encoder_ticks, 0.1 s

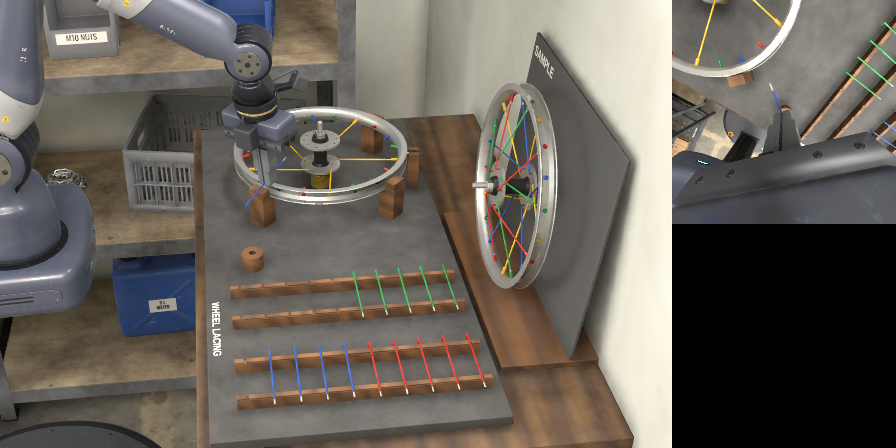R joints 6 24 98 5 54 -55, 470 -27 181, 9 6 -99, 73 -69 3, 1. Torso joints 542. Base. Camera 334 -1432 1036, 14 82 -56, 98 -17 0
2116,2318,3158,2102,2662,1419,1,542,0,0,2048

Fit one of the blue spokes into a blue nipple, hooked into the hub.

2033,2307,3135,2081,2676,1245,0,542,0,0,2048
